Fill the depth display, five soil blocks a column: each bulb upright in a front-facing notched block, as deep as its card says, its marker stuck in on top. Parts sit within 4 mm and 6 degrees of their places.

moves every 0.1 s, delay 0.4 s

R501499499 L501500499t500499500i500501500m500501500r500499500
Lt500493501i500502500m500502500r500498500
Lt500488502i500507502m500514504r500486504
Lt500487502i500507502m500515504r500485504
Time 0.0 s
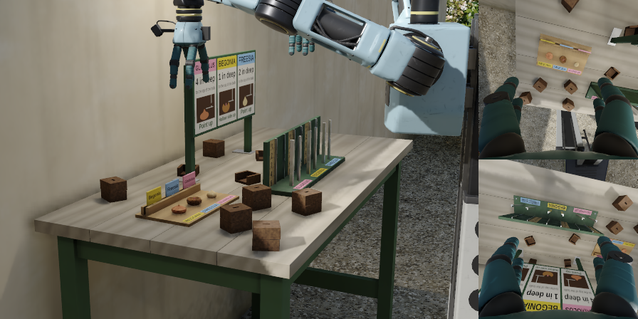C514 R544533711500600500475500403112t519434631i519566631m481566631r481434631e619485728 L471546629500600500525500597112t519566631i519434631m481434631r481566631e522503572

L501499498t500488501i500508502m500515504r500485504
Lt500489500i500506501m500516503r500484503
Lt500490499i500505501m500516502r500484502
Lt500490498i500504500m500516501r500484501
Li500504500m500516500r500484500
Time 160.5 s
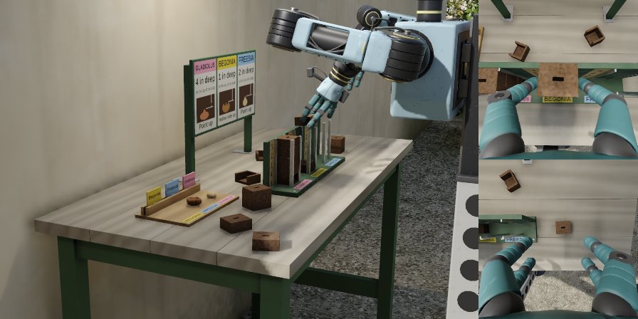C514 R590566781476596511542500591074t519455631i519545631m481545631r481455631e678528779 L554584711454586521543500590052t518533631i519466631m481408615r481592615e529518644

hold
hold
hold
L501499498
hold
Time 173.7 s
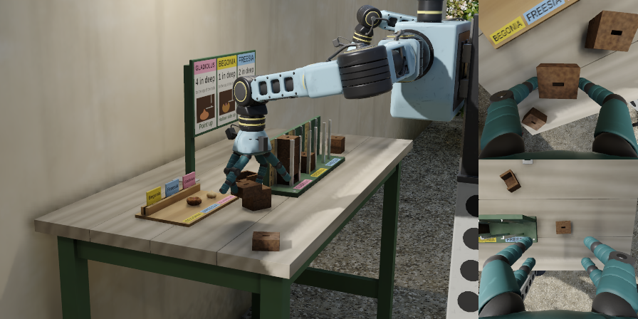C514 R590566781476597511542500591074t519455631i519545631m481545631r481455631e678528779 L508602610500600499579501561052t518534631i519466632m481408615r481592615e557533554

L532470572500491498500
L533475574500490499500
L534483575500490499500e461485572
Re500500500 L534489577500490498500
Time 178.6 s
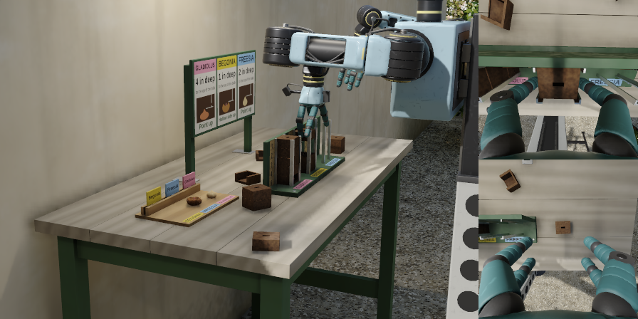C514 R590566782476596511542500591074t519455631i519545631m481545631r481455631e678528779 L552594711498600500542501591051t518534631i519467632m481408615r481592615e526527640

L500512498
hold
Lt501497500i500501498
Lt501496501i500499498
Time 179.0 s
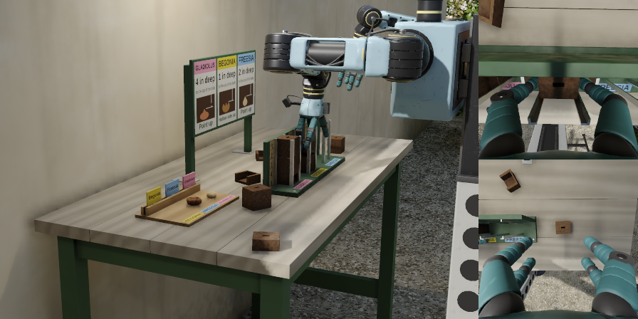C514 R590566781476596511542500591074t519455631i519545631m481545631r481455631e678528779 L552602711497600501542500591052t518534631i519467632m481408615r481592615e526532641

Lt501494501i500498498
Lt501492500i500500498
Lt501505500i500492499
Lt500514499i500487499
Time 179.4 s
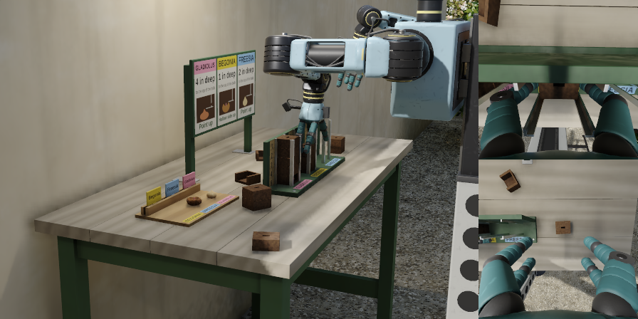C514 R590566782476596511542500591074t519455631i519545631m481545631r481455631e678528779 L552604711497600501542500591053t519535631i519466631m481408615r481592615e526533641

Lt499522497i500489500
Lt499513498i500496501
Lt499500500i500502501
Lt500492501i500503501
Lt500492501
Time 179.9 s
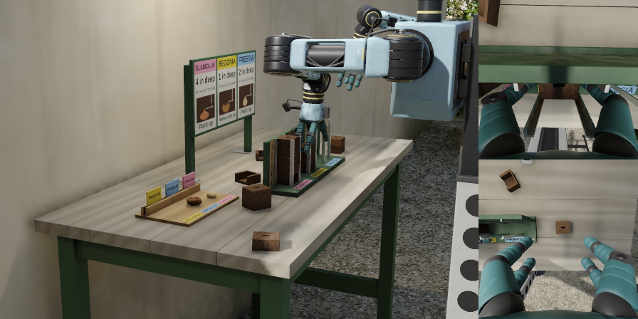C514 R590566781476597511542500591074t519455631i519545631m481545631r481455631e678528779 L552604711497600501542500591075t519546631i519455630m481408615r481592615e526533640

hold
L500500499
Lt500499500
hold
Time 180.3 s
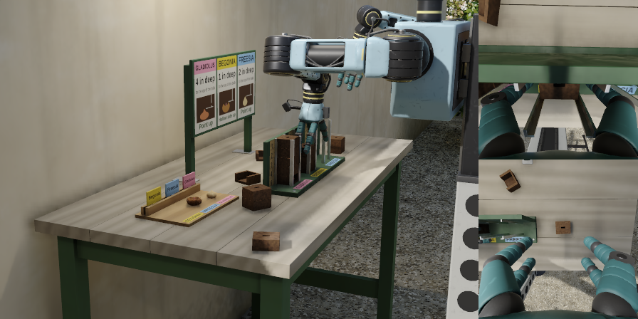C514 R590566782476596511542500591074t519455631i519545631m481545631r481455631e678528779 L552604711497600501542500591074t519546631i519456631m481408615r481592615e526533640

hold
L501493499m500538516r500462516
L501484499
L501470499
L501458498500501500500m500519503r500482503
L498450495499506500500m500515501r500487500
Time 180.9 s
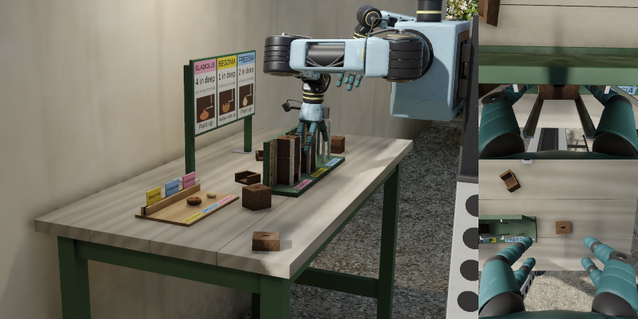C514 R590566781476596511542500591074t519455631i519545631m481545631r481455631e678528779 L552604711497600501542500591071t519543631i519457631m481408615r481591616e526533641

L494449490499514500500m500513500r500488500
L488454482498526500500t500497500i500504501m500503501r500498501
L483460475498536500500t500492500i500512500m500509501r500492501
L478465470498542500500t500498500i500502500m500503500r500497500
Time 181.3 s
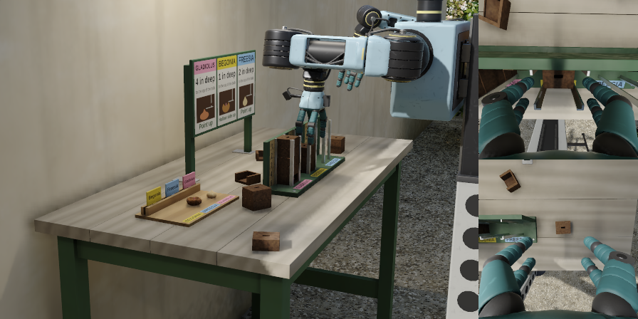C514 R590566781476597511542500591074t519455631i519545631m481545631r481455631e678528779 L552591711497600502543500590070t519543631i519457631m481448631r481552631e526527639

L472469468498544500500t500503500i500497500r500496499
L459475464498542500500
L446482461498537499500t500503500
L434494460498527499500
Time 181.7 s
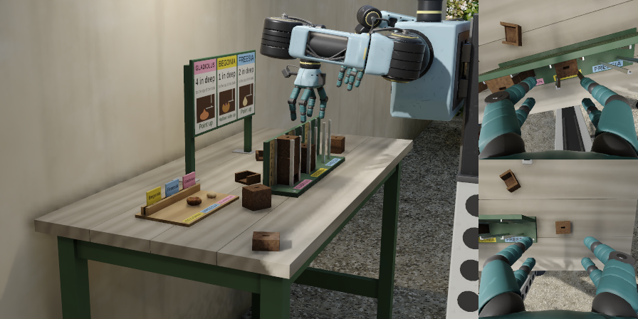C514 R590566781476596511542500591074t519455631i519545631m481545631r481455631e678528779 L547576704497600501573501568059t519538631i519464631m481457632r481544632e524521630

L427504462499517500500
L424511463499510501500
L423513465499506501500e502506474
L424515465499505501500
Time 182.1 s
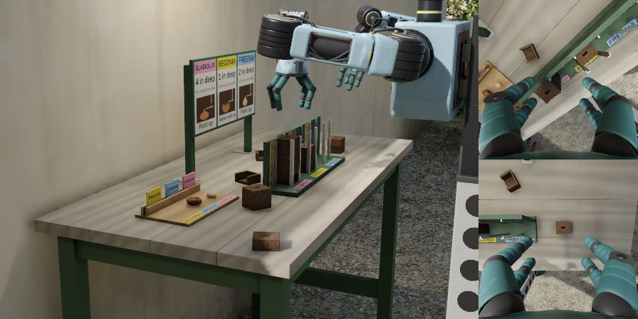C514 R590566781476596511542500591074t519455631i519545631m481545631r481455631e678528779 L533569693498600501594501533069t519543631i519458631m481458631r481543631e522520619

L424516464499506501500
L427520463499511501500
L433527462500517501500
L453538465500527501500
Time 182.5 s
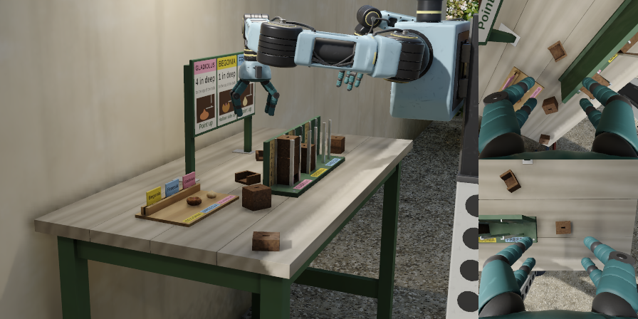C514 R590566781476596511542500591074t519455631i519545631m481545631r481455631e678528779 L507573682499600501598501520069t519543631i519458631m481457631r481543631e522524607

L476547472499536501500
L504549494499540501500
L525545519499540501500
L541540541500536501500
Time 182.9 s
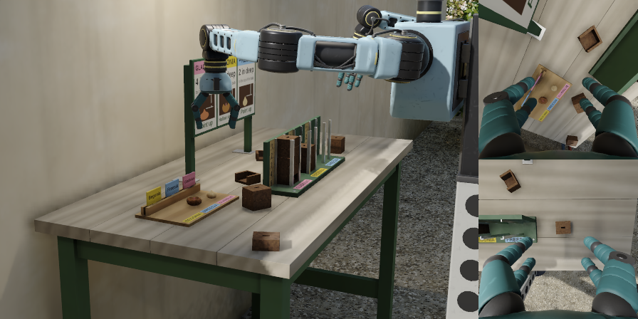C514 R590566781476596511542500591074t519455631i519545631m481545631r481455631e678529779 L480582668500600501600500501069t519543631i519458631m481457631r481543631e522528603

L547535552500533500500
L545530551500528500500
L539525544500524500500
L529518531500517500500
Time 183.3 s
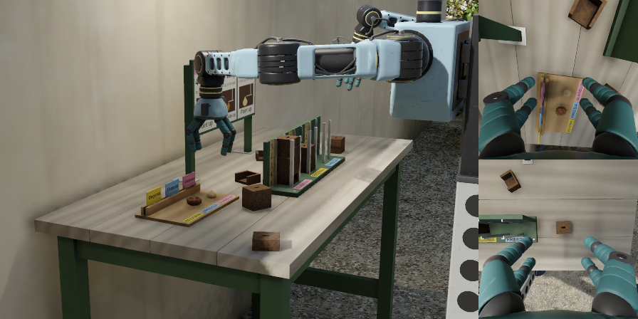C514 R590566781476596511542500591074t519455631i519545631m481545631r481455631e678529778 L483596670499600500592501460069t519543631i519458631m481457631r481543631e522533603

L520513520501512499500
L511511510
L505512504501503500500
L501511500
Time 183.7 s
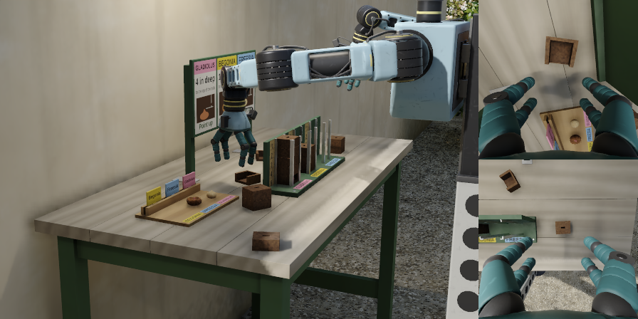C514 R590566782476597511542500591074t519455631i519545631m481545631r481455631e678529779 L498607687499600499573500432069t519543631i519458631m481457631r481543631e521538613

L500508498
L500504498
L501502498
L501501499
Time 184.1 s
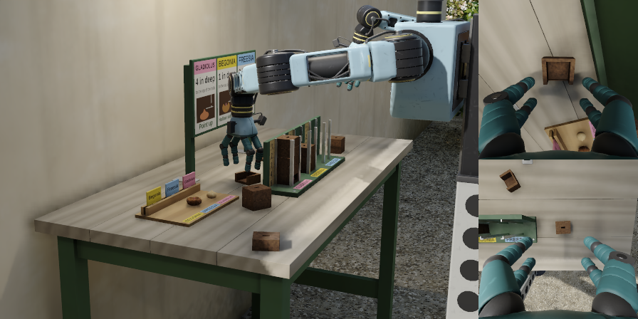C514 R590566781476596511542500591074t519455631i519545631m481545631r481455631e678529779 L502612691500600500568500426069t519543631i519458631m481457631r481543631e522541618

hold
L500500499
hold
hold
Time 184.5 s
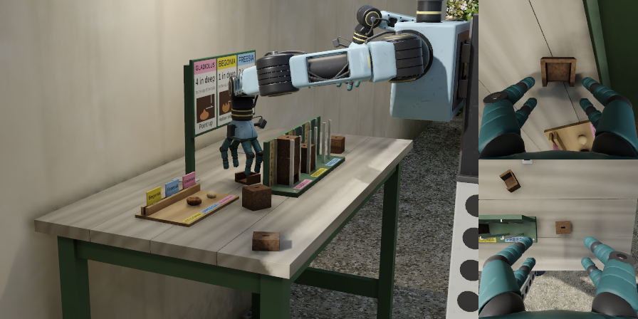C514 R590566781476596511542500591074t519455631i519545631m481545631r481455631e678529779 L502613691499600500568500426069t519543631i519458631m481457631r481543631e522542618

L501504500
L501508501500499499500
L502512502
L502513501
L501511500
L500509499
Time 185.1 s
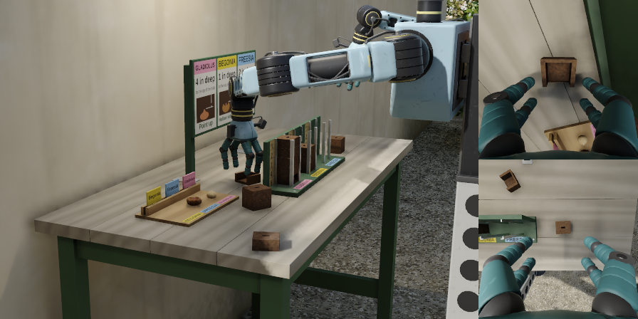C514 R590566781476596511542500591074t519455631i519545631m481545631r481455631e678529779 L502614691499600500568500426069t519543631i519458631m481457631r481543631e522542618

L500506499
L501504499
L501502499
hold
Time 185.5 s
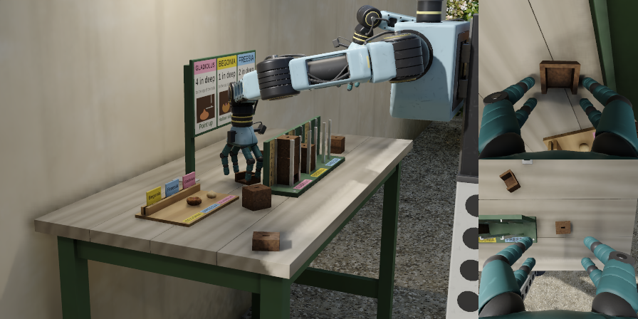C514 R590566782476597511542500591074t519455631i519545631m481545631r481455631e678529779 L502618692500600500568499427069t519543631i519458631m481457631r481543631e523544620

hold
hold
Lt500490500i500510500
hold
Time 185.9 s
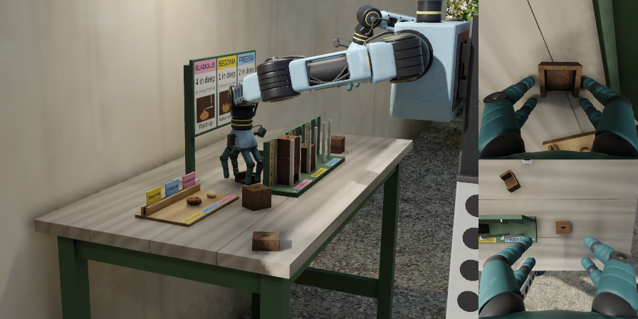C514 R590566781476596511542500591074t519455631i519545631m481545631r481455631e678529779 L502620692500600500568500427069t519543631i519458631m481457631r481543631e523545620

Li500508500
hold
Lt500496500i500505499
Lt500495499i500507499
Lt500494499i500509498
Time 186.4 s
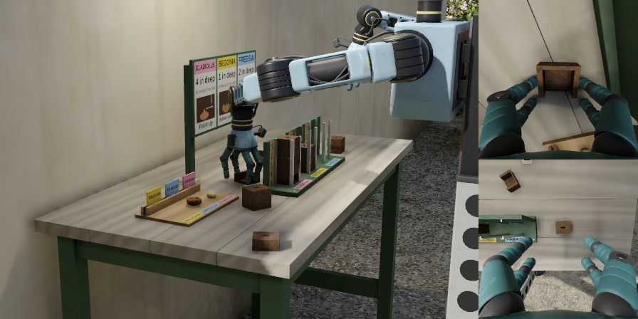C514 R590566781476597511542500591074t519455631i519545631m481545631r481455631e678529779 L502620692500600500568500427054t519535631i519465631m481457631r481543631e523545620

Lt500493499i500511498
Lt499493499i500512498
Lt499492499i500513498
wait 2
L500493499
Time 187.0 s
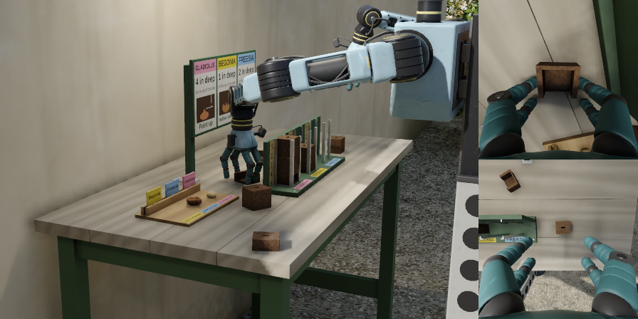C514 R590566781476596511542500591074t519455631i519545631m481545631r481455631e678529779 L502620692500600500568500427052t519533631i519466631m481457631r481543631e523545620

L500486497500499500500
L496477490500491500500e497485491
L492473481500481500500e497484482
L487475470500469500500
